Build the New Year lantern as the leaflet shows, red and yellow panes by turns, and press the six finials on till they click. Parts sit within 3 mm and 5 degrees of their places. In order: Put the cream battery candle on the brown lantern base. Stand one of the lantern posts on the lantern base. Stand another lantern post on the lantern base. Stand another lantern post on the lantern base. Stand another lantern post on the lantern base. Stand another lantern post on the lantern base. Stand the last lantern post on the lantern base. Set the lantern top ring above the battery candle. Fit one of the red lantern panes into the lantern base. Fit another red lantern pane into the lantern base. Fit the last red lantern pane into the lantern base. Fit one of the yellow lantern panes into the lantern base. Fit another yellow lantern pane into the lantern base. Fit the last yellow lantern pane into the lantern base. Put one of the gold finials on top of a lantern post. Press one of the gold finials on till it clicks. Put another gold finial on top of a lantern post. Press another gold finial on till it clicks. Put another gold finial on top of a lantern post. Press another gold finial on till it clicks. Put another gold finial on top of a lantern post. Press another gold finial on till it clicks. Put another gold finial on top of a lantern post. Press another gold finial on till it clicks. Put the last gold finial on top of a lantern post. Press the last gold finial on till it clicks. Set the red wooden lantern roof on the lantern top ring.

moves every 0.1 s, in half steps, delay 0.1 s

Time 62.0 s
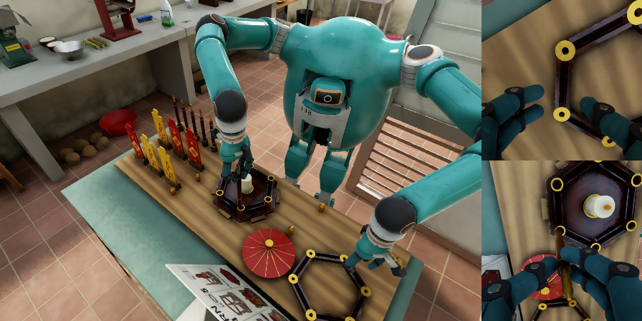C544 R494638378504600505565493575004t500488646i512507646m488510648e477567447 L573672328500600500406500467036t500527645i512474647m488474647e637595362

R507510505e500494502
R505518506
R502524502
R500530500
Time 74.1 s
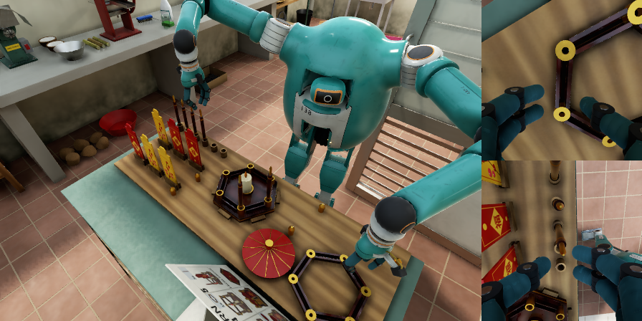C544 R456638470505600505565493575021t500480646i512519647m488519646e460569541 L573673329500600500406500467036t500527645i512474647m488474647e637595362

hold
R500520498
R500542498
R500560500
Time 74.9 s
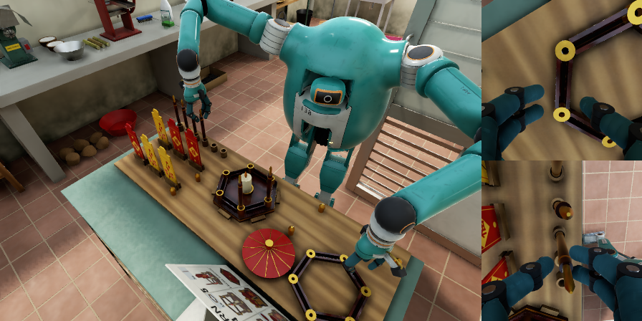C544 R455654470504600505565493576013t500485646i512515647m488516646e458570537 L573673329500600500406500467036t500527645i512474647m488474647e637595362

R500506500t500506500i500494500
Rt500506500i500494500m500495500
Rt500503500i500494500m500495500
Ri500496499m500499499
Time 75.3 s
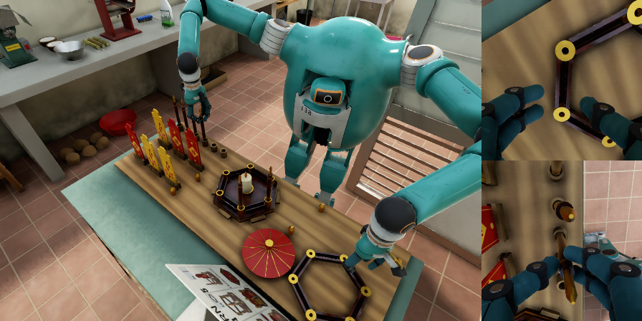C544 R455655470504600505565493576005t500489646i512510647m488513647e458570537 L573672329500600500406500467036t500527645i512474647m488474647e637595362

Rt500503498i500498498m500498499
Rt500504498
R500498500i500499499
R500480500
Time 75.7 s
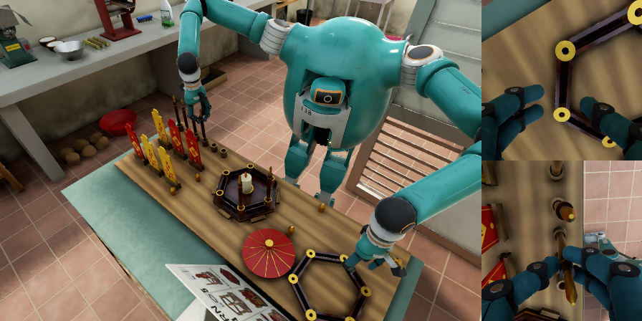C544 R455654470505600505565493576004t500490646i512509646m488513647e458570537 L573673328500600500406500467036t500527645i512474647m488474647e637595362

R500458500
R500432498
R503418492
R511434461
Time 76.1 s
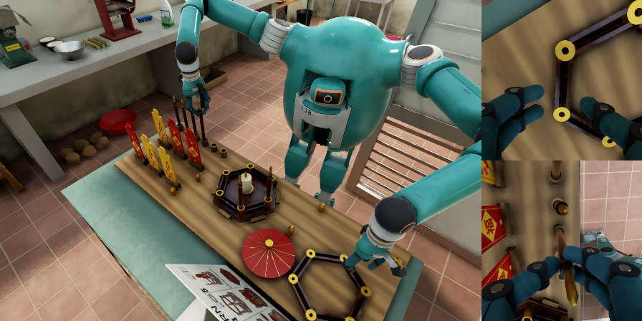C544 R455643470504600505565494576004t500490646i512509647m488513647e459569539 L573672329500600500406500467036t500527645i512474647m488474647e637595362

R520460428e480476432
R524484407e475468406
R525494401
R527502401
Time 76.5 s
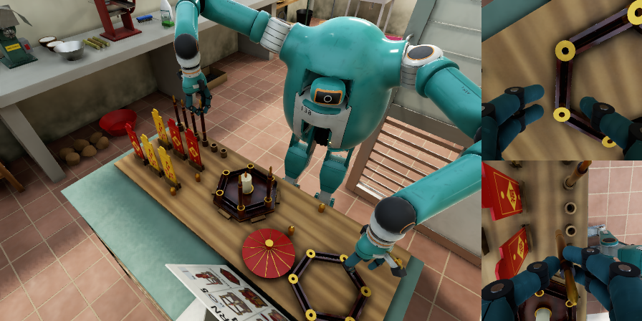C544 R460636454504600505565493576004t500490646i512509647m488513647e456565527 L573673328500600500406500467036t500527645i512474647m488474647e637595362

R527504401
R527504403
R527502403
R527502401
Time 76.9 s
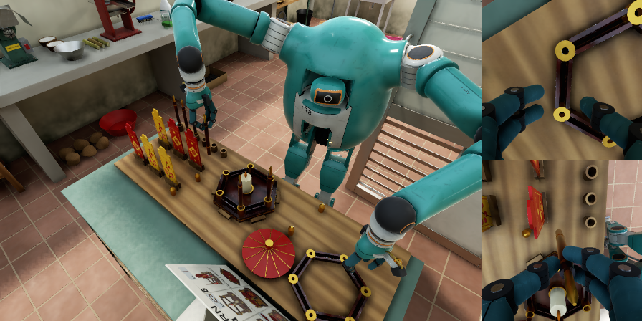C544 R466636433505600506565493576004t500490646i512509647m488513647e454561504 L573673329500600500406500467036t500527645i512474647m488474647e637595362

R527502401e519494398
R527502403
R525502403
R524504409
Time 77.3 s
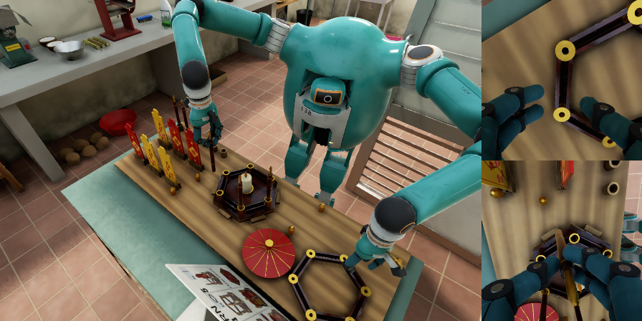C544 R472637411505600506565492576004t500490646i512509647m488513647e458560482 L573673328500600500406500467036t500527645i512474647m488474647e637595362

R521504418
R516504438
R511508463
R505506484
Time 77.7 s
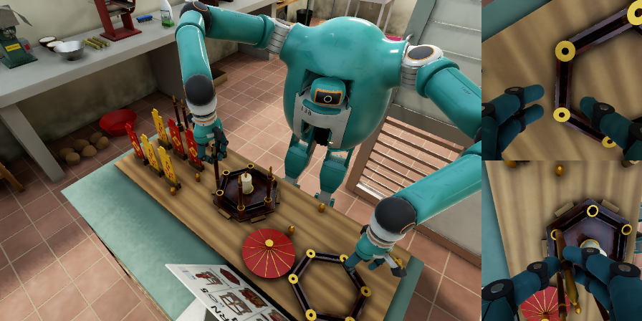C544 R476638395505600506565492576004t500490646i512509647m488513647e464563465 L573673328500600500406500467036t500527645i512474647m488474647e637595362

hold
hold
hold
R502504498
R506512495
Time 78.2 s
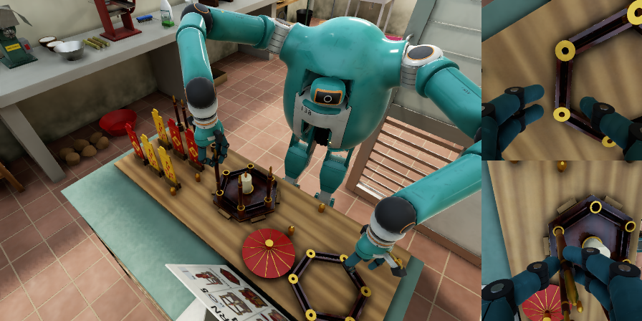C544 R477638394505600505565493576004t500490646i512509647m488513647e465564463 L573672329500600500406500467036t500527645i512474647m488474647e637595362

R504520498
R500526500
R500530500
R498532502500500498500
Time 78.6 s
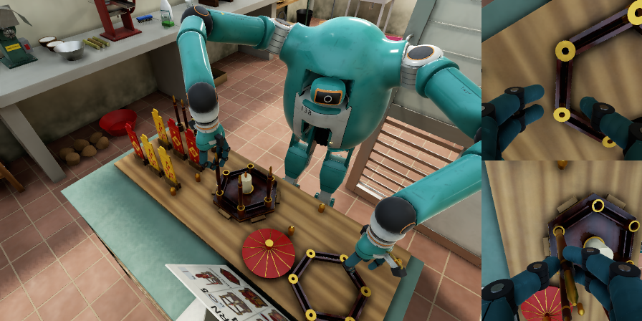C544 R477642394505600505565493576004t500490646i512509647m488513647e465566462 L573673328500600500406500467036t500527645i512474647m488474647e637595362

R498530502
R496526500500500498500
R498516500
hold
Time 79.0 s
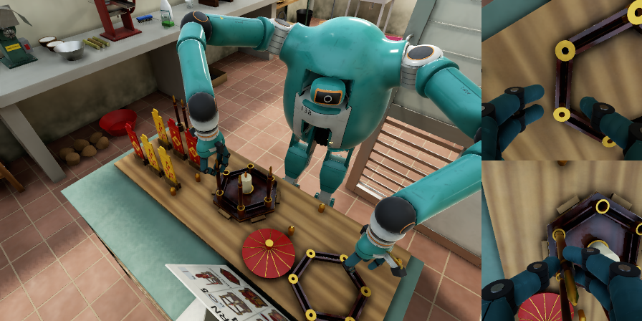C544 R477649394506600505565492576004t500490646i512509647m488513647e464569462 L573673329500600500406500467036t500527645i512474647m488474647e637595362

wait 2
R500500500t500501500i500499500m500498500
Rt500499500i500500501m500499500
R500498500t500498500i500502500m500502500
R500494500t500497500i500503500m500503500
R500478500t500496500i500505500m500505500
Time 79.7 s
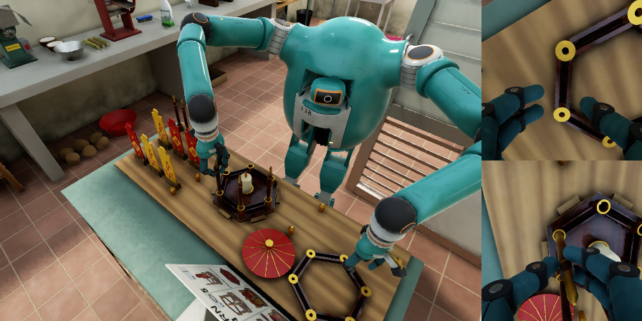C544 R477649394506600505565492576006t500488646i512510647m488514647e464569462 L573673329500600500406500467036t500527645i512474647m488474647e637595362

R500456500t500492500i500509500m500508500
R500430500t500492500m500506500
R498416504t500497500i500503500m500500499e507458515
R487430535t500498500i500502500m500499500
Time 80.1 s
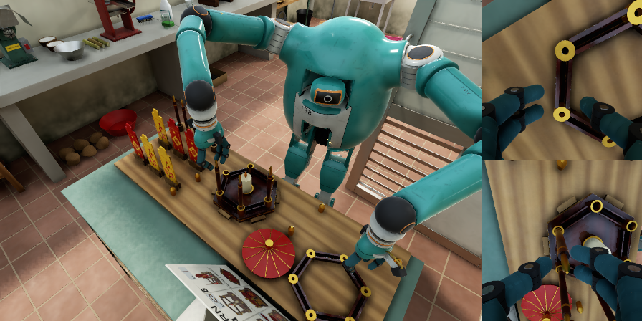C544 R477635394506600505565492576022t500480646i512518647m488520647e465563464 L573673328500600500406500467036t500527645i512474647m488474647e637595362

R474460569
R466486589
R465500598
R465506598
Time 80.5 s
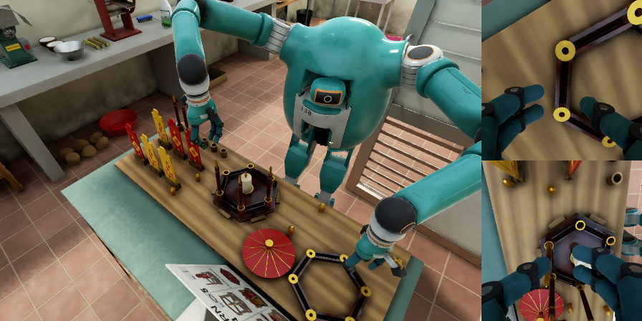C544 R471630409506600505565492576022t500480646i512519647m488519647e460559477 L573672329500600500406500467036t500527645i512474647m488474647e637595362

R465508598
R465508598
R465508598e491506597
R465508598e497506599
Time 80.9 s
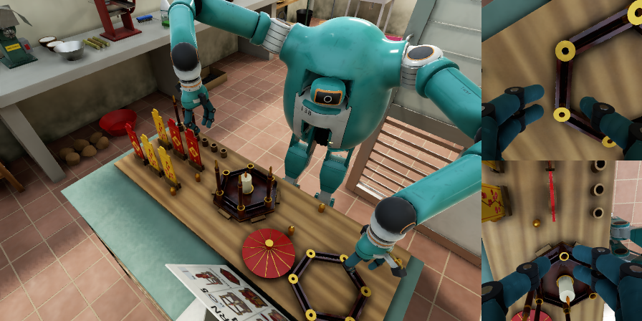C544 R463632431506600505565493576022t500480646i512519647m488519647e455560499 L573673328500600500406500467036t500527645i512474647m488474647e637596362

R465508598500500502500
R465510598
R465506598
R465506598502500500500
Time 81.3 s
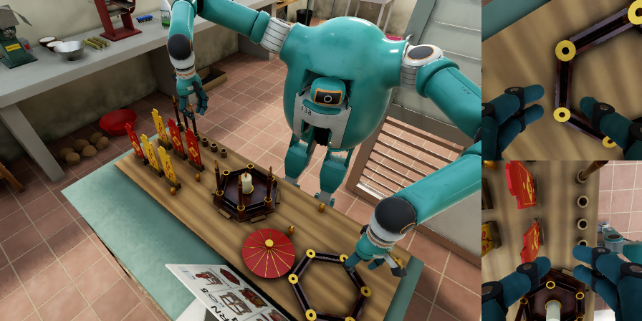C544 R455633452505600504565494576022t500480646i512519647m488519647e455563520 L573673329500600500406500467036t500527645i512474647m488474647e637596362

R465508598
R466508591
R469510583
R479514558
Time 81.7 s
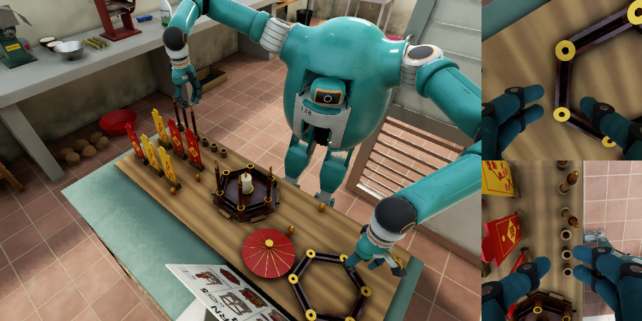C544 R447635474505600504565493576022t500480646i512519647m488519647e462570544 L573672329500600500406500467036t500527645i512474647m488474647e637595362

R487516535502500502500
R493510515
hold
hold
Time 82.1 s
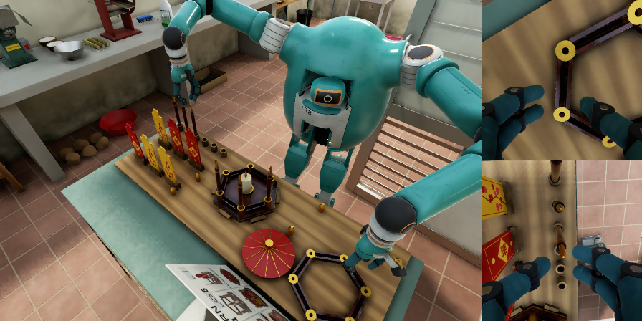C544 R445638479504600505565493576022t500480646i512519647m488519647e464571547 L573673328500600500406500467036t500527645i512474647m488474647e637595362

hold
R500520500
R500542500
R500560500
R502566500t500506500i500495500m500495500
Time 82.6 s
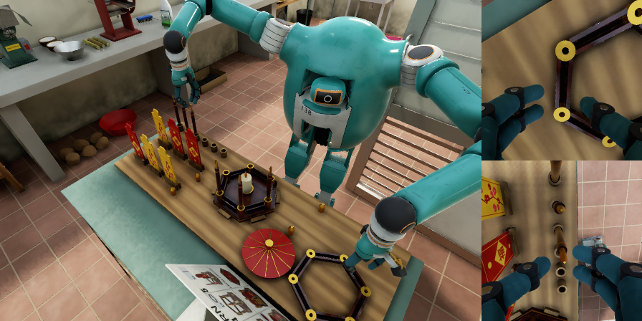C544 R445642479504600505565493576022t500480646i512519647m488519647e463571547 L573672329500600500406500467036t500527645i512474647m488474647e637595362

R500556500i500494500m500494500
R500538500t500506499i500494499m500494499
R500518500t500506499i500494499m500494499
Rt500506500i500494500m500494500
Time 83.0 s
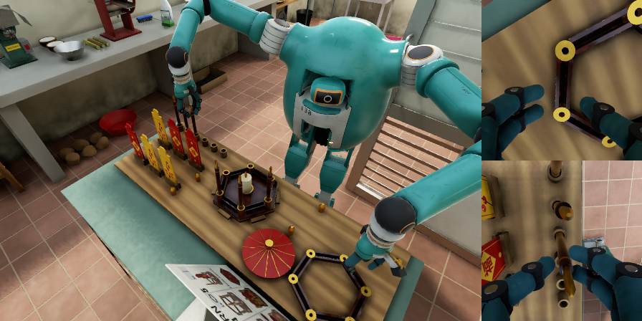C544 R445654479504600505565493576012t500485646i512514647m488514647e461571544 L573673329500600500406500467036t500527645i512474647m488474647e637595362

Rt500505500i500495500m500495500
R500500500t500501500i500499500m500499500
Rt500502499i500499499m500499499
hold
hold
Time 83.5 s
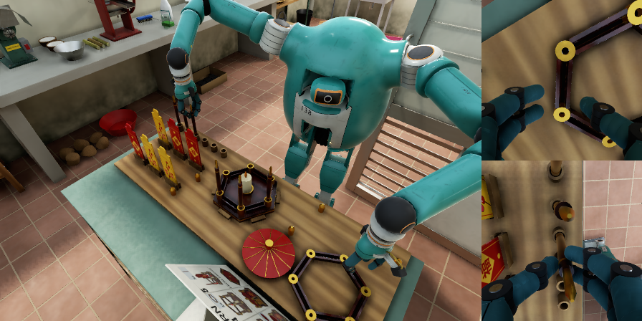C544 R445654479504600505565493576005t500489646i512511647m488511647e461571544 L573673328500600500406500467036t500527645i512474647m488474647e637595362

R500496500
R500480500
R500458498
R502430498
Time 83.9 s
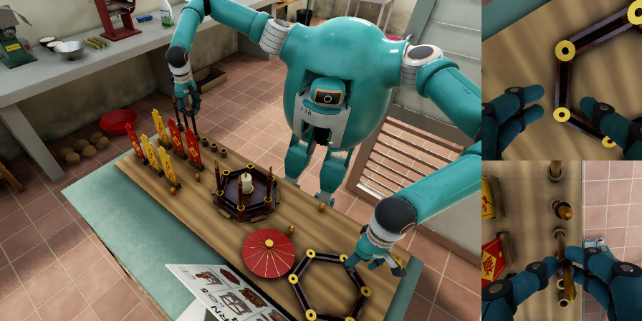C544 R445652479504600505565493576005t500489646i512511647m488511647e462571544 L573673329500600500406500467036t500527645i512474647m488474647e637595362

R507416493e507504515
R530432471
R555460447
R570484433
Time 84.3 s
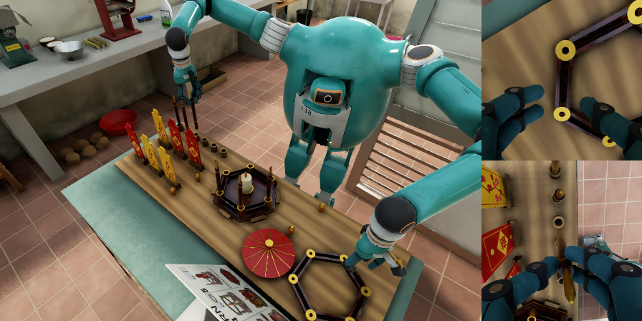C544 R452636473504600505565494576005t500489646i512511647m488511647e462570543 L573672329500600500406500467036t500527645i512474647m488474647e637595362

R576496429
R578502431
R578502431
R576504431e484470417
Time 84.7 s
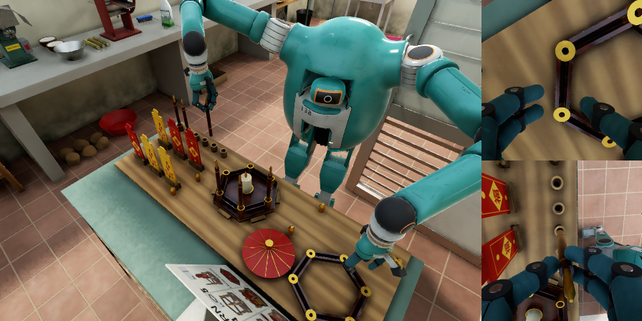C544 R466636460504600506565493576005t500489646i512511647m488511647e457566532 L573672328500600500406500467036t500527645i512474647m488474647e637595362

R576502429498500498500e490468409
R578500429e495470404
R576502429e501474400
R576504429
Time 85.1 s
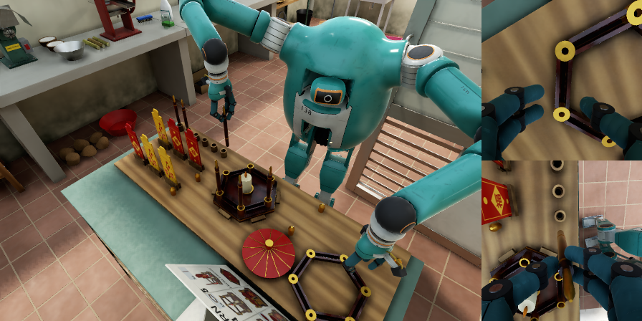C544 R485636443504600506565493576005t500489646i512511647m488511647e455558506 L573673329500600500406500467036t500527645i512474647m488474647e637596362

R576502429
R576500431
R576502431
R576502431e537490400
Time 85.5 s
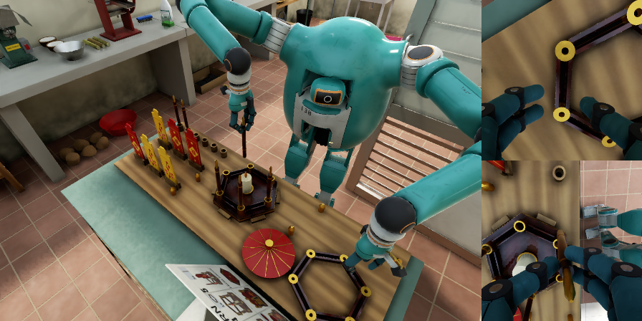C544 R500636429504600506565493576005t500489646i512511647m488511647e458556489 L573672328500600500406500467036t500527645i512474647m488474647e637595362

R576502431e546486405
R572502433
R565504440
R548506457
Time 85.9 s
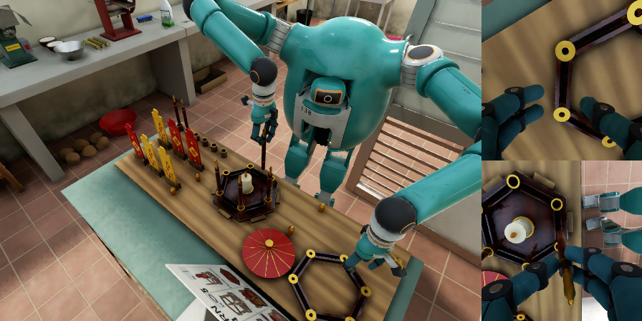C544 R516637415504600506565493576005t500489646i512511647m488511647e467554468 L573673328500600500406500467036t500527645i512474647m488474647e637595362

R530506473
R513504489
hold
R500500500
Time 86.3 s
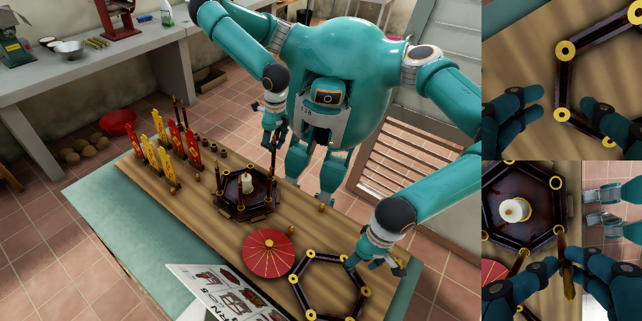C544 R522638410504600505565493576005t500489646i512511647m488511647e472555459 L573673329500600500406500467036t500527645i512474647m488474647e637595362

hold
R500502500
R496508500
R494514501
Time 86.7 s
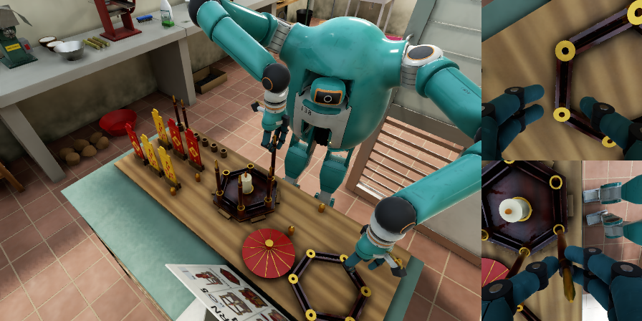C544 R522638410505600505565493576005t500489646i512511647m488511647e472555459 L573672328500600500406500467036t500527645i512474647m488474647e637595362

R496520500
R500526500
R502530500
R502532502498500502500
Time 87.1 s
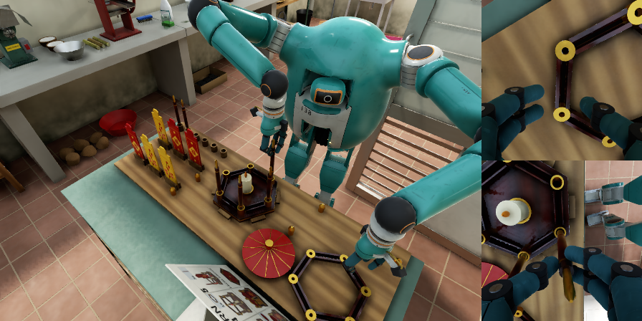C544 R521644410505600505565493576005t500489646i512511647m488511647e472558458 L573673328500600500406500467036t500527645i512474647m488474647e637595362

R502530502
R504524502498500502500
R502514502
hold
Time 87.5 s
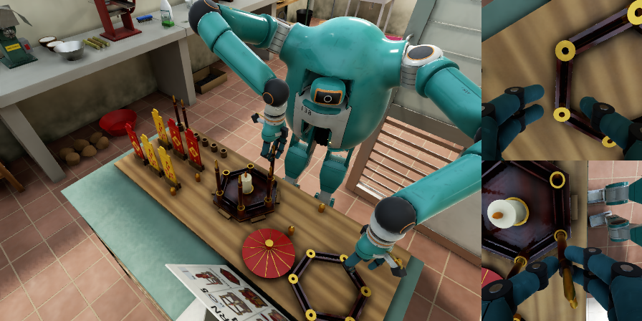C544 R522649410503600504565495576005t500489646i512511647m488511647e472560456 L573672328500600500406500467036t500527645i512474647m488474647e637595362

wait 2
R500500500t500499499i500501499m500501499
Rt500494500i500506500m500506500
R500494500t500491500i500509500m500508500
R500476500t500491500m500508500
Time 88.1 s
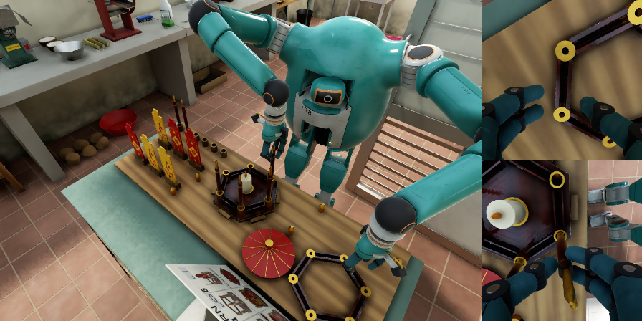C544 R522649410503600504565495576010t500486645i512514646m488514646e472560456 L573673328500600500406500467036t500527645i512474647m488474647e637595362

R500454498m500505500
R500428500
R496410502t500501500i500499500m500500501
R474422522t500501500i500499500m500499500e490460549
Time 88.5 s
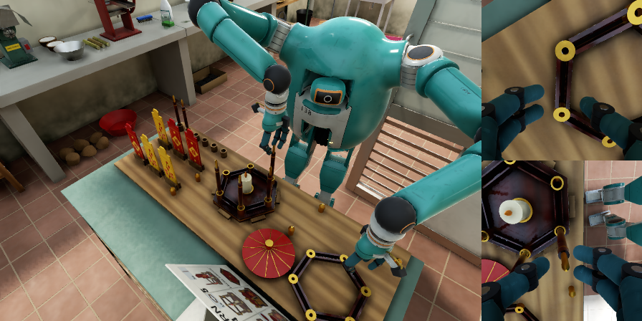C544 R521637410503600504565495576024t500479645i512520647m488520646e472555459 L573672328500600500406500467036t500527645i512474647m488474647e637595362

R450448547502500500500m500499500
R431478562
R422500569
R420510572
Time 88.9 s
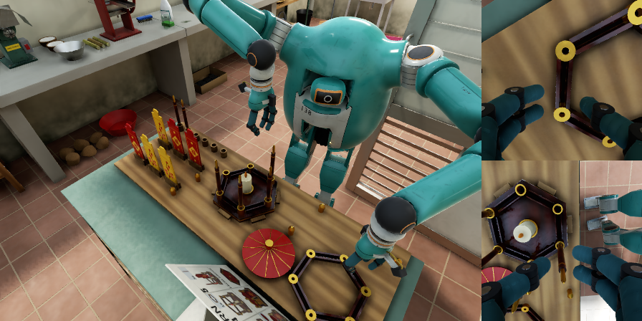C544 R508628422503600504565495576022t500480645i512519646m488519647e463551479 L573673329500600500406500467036t500527645i512474647m488474647e637595362

R420508574
R420508574
R420508574502500500500e479520602
R420508572
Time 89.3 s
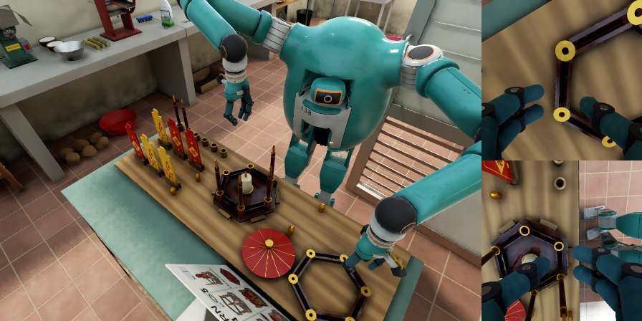C544 R492630436503600504565495576022t500480645i512519646m488519647e457555496 L573673328500600500406500467036t500527645i512474647m488474647e637595362

R420508572
R420510574
R420508574
R420508572
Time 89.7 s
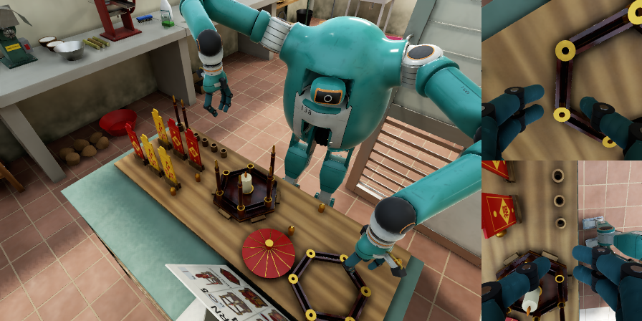C544 R473632454504600504565494576022t500480645i512519646m488519647e456563524 L573673329500600500406500467036t500527645i512474647m488474647e637595362

R420508572502500500500
R420508572
R420508572
R418508574
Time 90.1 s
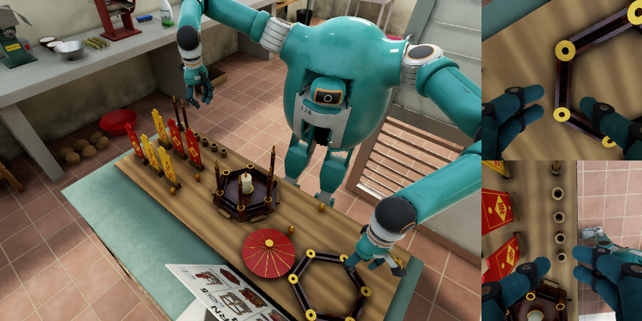C544 R457633468504600505565494576022t500480645i512519646m488519647e459567537 L573673329500600500406500467036t500527645i512474647m488474647e637595362

R420508572e523524550
R426508569e520524540
R433510560
R450514545
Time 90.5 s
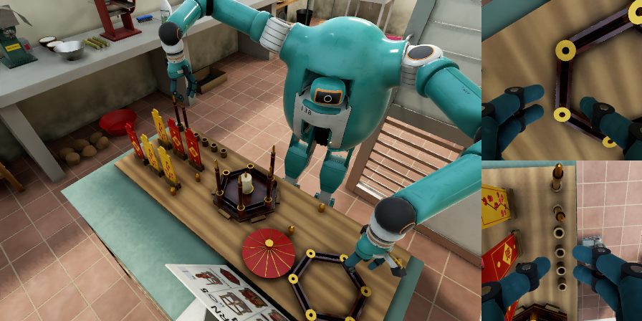C544 R441635483504600505565494576022t500480645i512519646m488519647e464572549 L573673329500600500406500467036t500527645i512474647m488474647e637596362

R470516527502500500500
R487510511
hold
R500500500
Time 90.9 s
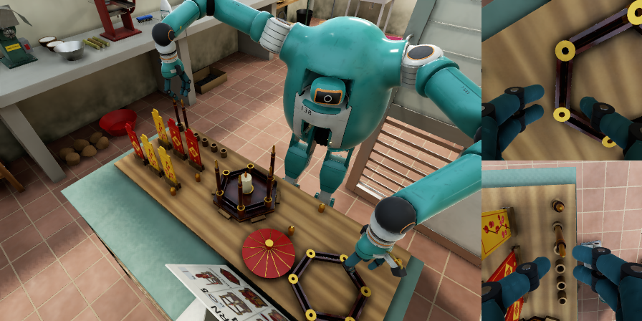C544 R435638488505600505565493576022t500480645i512519646m488519647e466573551 L573673328500600500406500467036t500527645i512474647m488474647e637595362

hold
R500504500
R500520500
R500540500
R500558500
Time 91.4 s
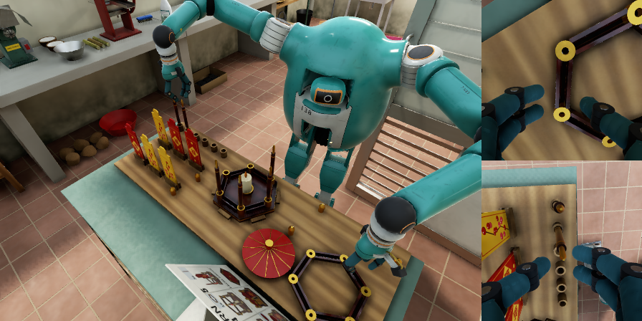C544 R435642488504600505565493576022t500480645i512519646m488519647e466573551 L573673328500600500406500467036t500527645i512474647m488474647e637595362

R500566500t500504500i500496500m500496500
R500556500t500505500i500495500m500495500
R500538500m500495500
R500520500t500505500i500495500m500495500
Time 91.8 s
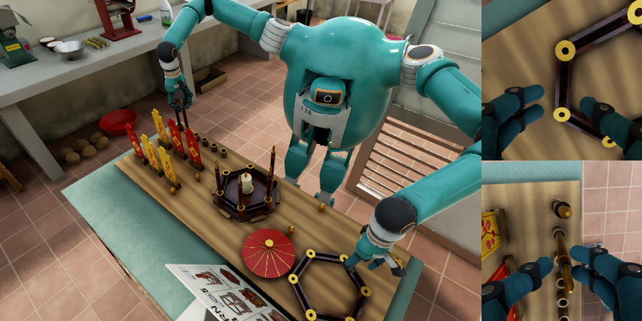C544 R435653488505600506565493576015t500483645i512516647m488516647e464572549 L573673329500600500406500467036t500527645i512474647m488474647e637595362

Rt500505500i500495500m500495500
Rt500505500i500495500m500495500
Rt500505500i500495500m500495500
Rt500499500i500498500m500499500
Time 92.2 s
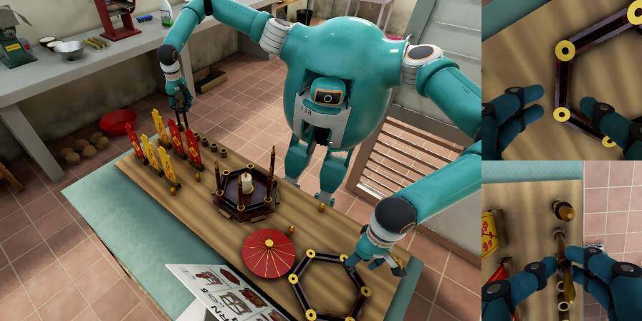C544 R435655488504600505565493576005t500488646i512511647m488511647e464572548 L573672329500600500406500467036t500527645i512474647m488474647e637595362

Rt500502499i500498499m500498499
Ri500499499
R500496500t500505499i500498499m500497499
R500478500
R500454500
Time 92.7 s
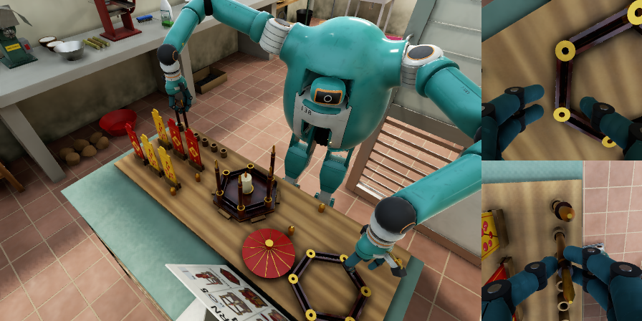C544 R435654488504600505565493576005t500488646i512510647m488510647e464572548 L573673328500600500406500467036t500527645i512474647m488474647e637595362

R502426498e510508517
R505412491
R523430464
R542458432
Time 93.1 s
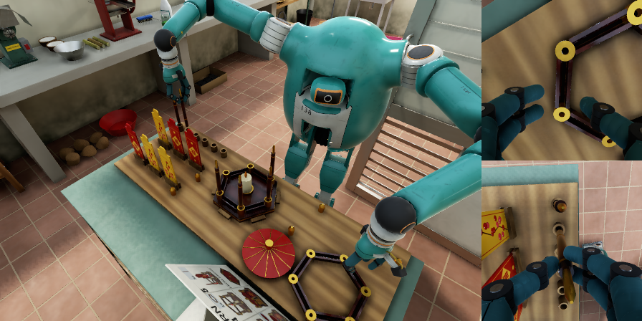C544 R436638486504600505565494576004t500489646i512510647m488511647e465572550 L573672329500600500406500467036t500527645i512474647m488474647e637595362

R554484413
R558498410
R560504410
R560504408
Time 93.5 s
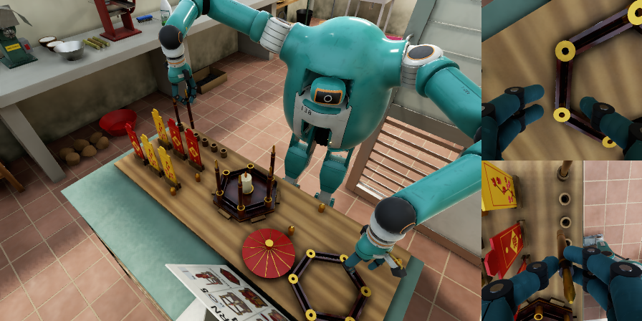C544 R446635471504600506565493576004t500489646i512510647m488511647e460568540 L573673328500600500406500467036t500527645i512474647m488474647e637595362

R558506408
R558506410
R560504410e487476405
R560504410e495474402
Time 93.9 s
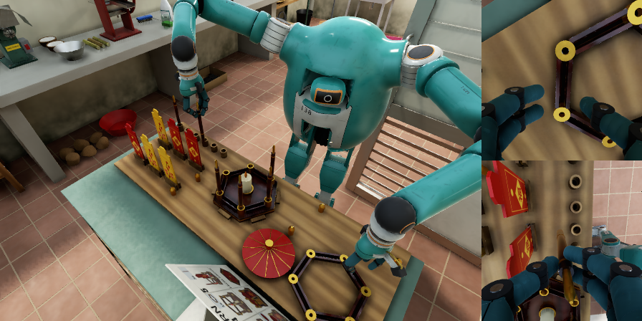C544 R459636451504600506565493576004t500489646i512510647m488511647e455564521 L573673328500600500406500467036t500527645i512474647m488474647e637595362

R558504408e501480401
R558506410e505488403
R556502413e512490407
R551508423e516492412
